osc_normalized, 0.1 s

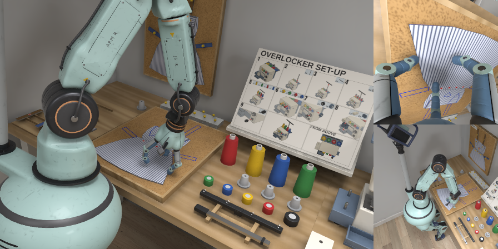R 228 -110 26, 0 26 -96, 29 92 25, 76, tips 0 -46 146, 40 23 147, -40 23 146. Base. Camera -525 -574 668, 78 40 -49, 50 -86 9

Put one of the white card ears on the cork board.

[0.005, -0.009, 0.037, 0.000, 0.000, 0.000, -0.06, 0.000, 0.000, 0.000, 0.000, 0.000, 0.000, 0.000, 0.000, 0.000, 0.000, 0.000, 0.000]
